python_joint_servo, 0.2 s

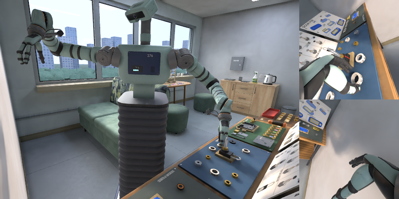R joints -22 93 47 118 117 -91 53, 357 -431 399, 0 0 -100, 100 0 0, 81, tips 13 -10 103, 18 89 104, 3 90 105. L joints -30 52 4 116 62 -49 12, 276 417 26, 0 0 -100, -98 18 0, 41, tips 13 -12 105, 20 -67 106, 6 -66 105. Torso joints 364. Base. Camera 989 58 421, -97 -2 -25, -3 100 4
right.servo_j([-0.379, 1.628, 0.826, 2.065, 2.044, -1.588, 0.930])
right.gripper.move(0.081)
right.move_thumb(0.013, -0.010, 0.103)
right.move_index(0.018, 0.089, 0.104)
right.move_middle(0.003, 0.090, 0.105)
left.servo_j([-0.521, 0.907, 0.062, 2.030, 1.079, -0.861, 0.215])
left.gripper.move(0.041)
left.move_thumb(0.013, -0.012, 0.105)
left.move_index(0.020, -0.067, 0.106)
left.move_middle(0.006, -0.066, 0.105)
torso.move(0.364)
base.move(0.000, 0.000, 0.000)

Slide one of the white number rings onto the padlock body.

left.servo_j([-0.515, 0.892, 0.044, 2.003, 1.066, -0.838, 0.190])
left.gripper.move(0.033)
left.move_thumb(0.013, -0.017, 0.104)
left.move_index(0.020, -0.065, 0.105)
left.move_middle(0.006, -0.064, 0.105)
